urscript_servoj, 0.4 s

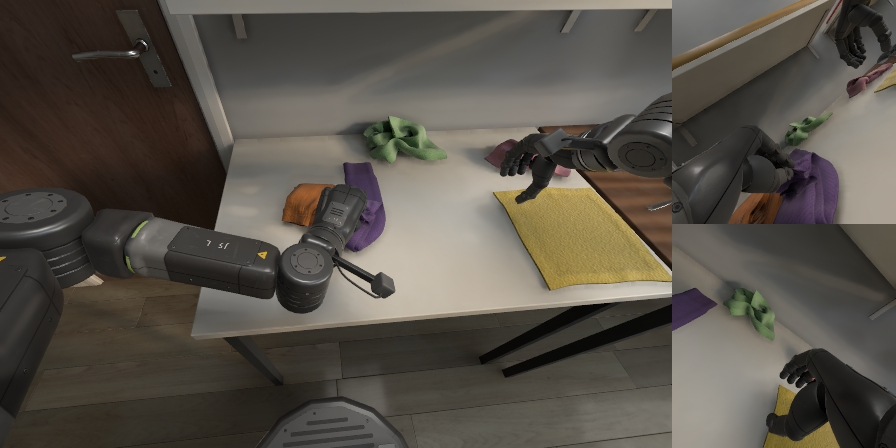R joints 83 81 -65 115 -115 66 -138, 511 -387 112, 8 0 -100, 99 -7 8, 52, tips 15 13 124, 21 80 125, 4 80 125, -13 81 122, -28 83 109. L joints 90 19 -104 118 -6 -75 97, 507 -87 60, 58 -27 -77, -69 34 -64, 0, tips 15 -43 124, 22 -53 127, 3 -50 126, -13 -47 121, -28 -49 109. Torso joints 175. Base. Head -5 42. Camera 163 -10 468, 61 -6 -79, -9 -100 1
servoj([1.4492, 1.4104, -1.1270, 2.0158, -2.0136, 1.1549, -2.4125]) # right
rq_move(117) # right
set_thumb([0.015, 0.013, 0.124]) # right
set_index([0.021, 0.080, 0.125]) # right
set_middle([0.004, 0.080, 0.125]) # right
set_ring([-0.013, 0.081, 0.122]) # right
set_little([-0.028, 0.083, 0.109]) # right
servoj([1.5660, 0.3275, -1.8099, 2.0646, -0.1013, -1.3100, 1.6858]) # left
rq_move(255) # left
set_thumb([0.015, -0.043, 0.124]) # left
set_index([0.022, -0.053, 0.127]) # left
set_middle([0.003, -0.050, 0.126]) # left
set_ring([-0.013, -0.047, 0.121]) # left
set_little([-0.028, -0.049, 0.109]) # left
set_torso([0.175])
set_base([0.000, 0.000, 0.0000])
set_head([-0.0874, 0.7316])

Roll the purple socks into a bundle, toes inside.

set_index([0.021, 0.081, 0.125]) # right
set_middle([0.004, 0.081, 0.125]) # right
set_ring([-0.012, 0.080, 0.122]) # right
servoj([1.5298, 0.3543, -1.8563, 2.0804, -0.2207, -1.2961, 1.7312]) # left
set_thumb([0.019, -0.073, 0.109]) # left
set_index([0.020, -0.032, 0.117]) # left
set_middle([0.004, -0.042, 0.121]) # left
set_base([0.000, 0.000, 0.0001])
